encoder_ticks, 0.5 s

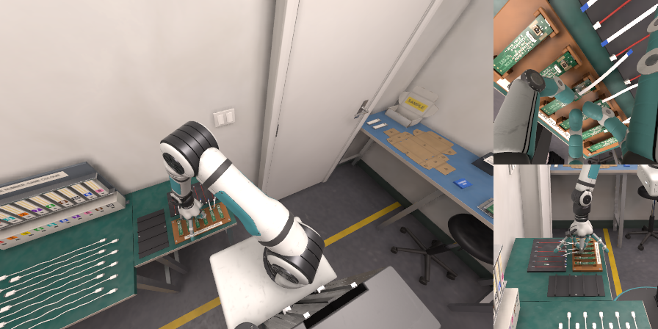R joints -33 50 109 0 20 123, 460 261 837, 0 0 -100, 1 -100 0, 18, tips 0 -17 133, 113 -37 129, 10 14 133, -10 14 133, -112 -36 129. Torso joints 790. Base. Camera 13 159 1731, 58 -26 -77, -40 -92 0
1672,2616,3292,2047,2281,3444,18,0,-17,133,113,-37,129,10,14,133,-10,14,133,-112,-36,129,790,0,0,2048

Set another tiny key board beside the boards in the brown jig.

1706,2640,3134,2048,2415,3410,18,0,-16,133,113,-37,129,10,14,133,-10,13,133,-112,-37,130,790,0,0,2048
